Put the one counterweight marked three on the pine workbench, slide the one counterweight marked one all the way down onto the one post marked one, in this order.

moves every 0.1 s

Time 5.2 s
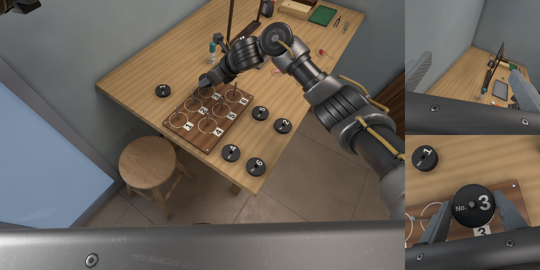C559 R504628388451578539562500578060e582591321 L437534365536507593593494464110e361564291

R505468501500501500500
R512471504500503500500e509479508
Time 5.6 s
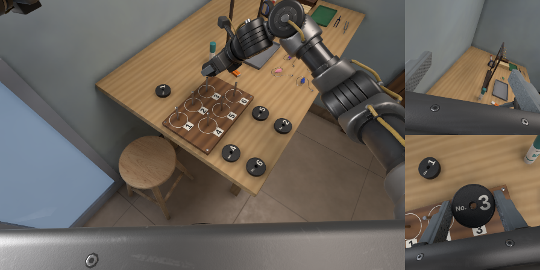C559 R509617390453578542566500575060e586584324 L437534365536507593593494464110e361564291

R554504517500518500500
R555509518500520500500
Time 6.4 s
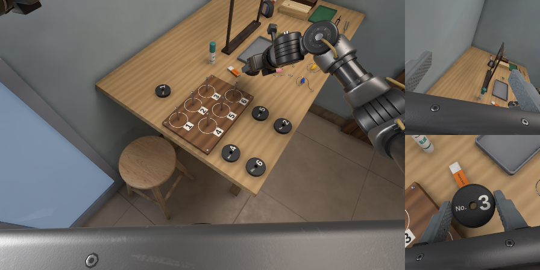C559 R549630403479578559594500533060e603589315 L437534365536507593593494464110e361564291

R517526505501506500500
R507519502
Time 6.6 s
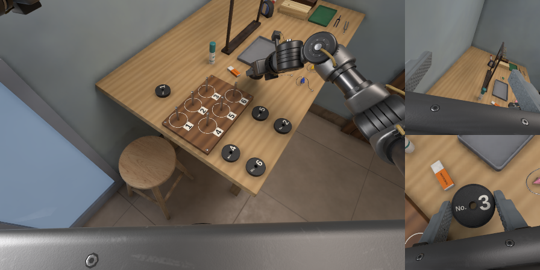C559 R553636404482578560596500528060e604592313 L437534365536507593593494464110e361564291

R500510499
R499503499500500500500
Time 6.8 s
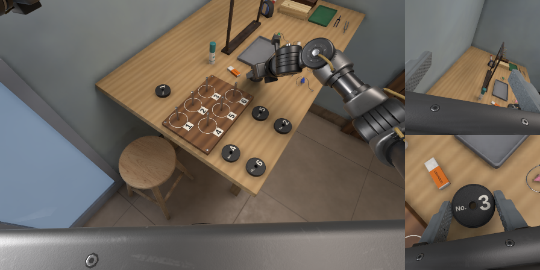C559 R554639404482578561596500528060e605593312 L437534365536507593593494464110e361564291

hold
hold
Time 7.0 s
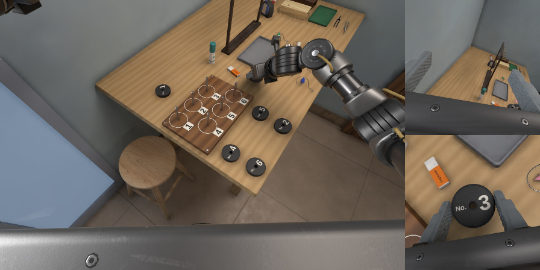C559 R554639404482578561596500528060e604593312 L437534365536507593593494464110e361564291

hold
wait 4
R499503499
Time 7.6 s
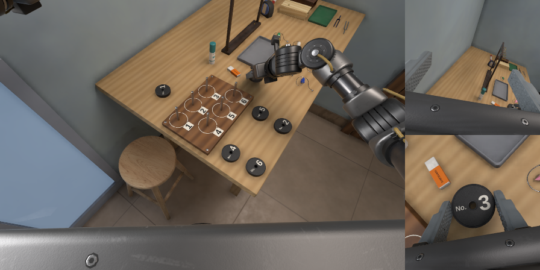C559 R553639404482578560596500528060e604593312 L437534365536507593593494464110e361564291

R499507499e497507497
R499514499
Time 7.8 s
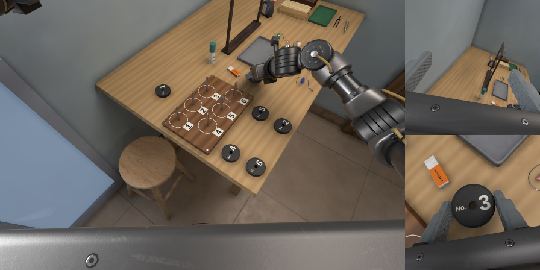C559 R553640404482578560596500528060e604594312 L437534365536507593593494464110e361564291

R500516500
R501515500
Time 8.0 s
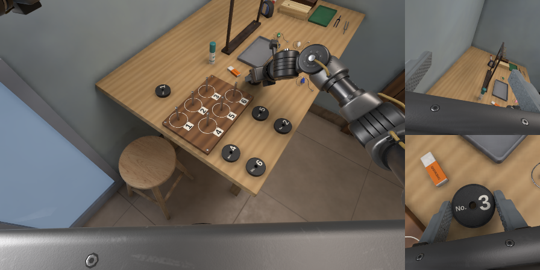C559 R553644404482578560596500528060e603595311 L437534365536507593593494464110e361564291

R500508500
R500504500
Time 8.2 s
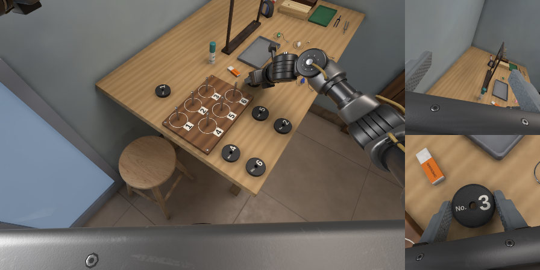C559 R553646404482578560596500528060e603596311 L437534365536507593593494464110e361564291

R500502499
hold
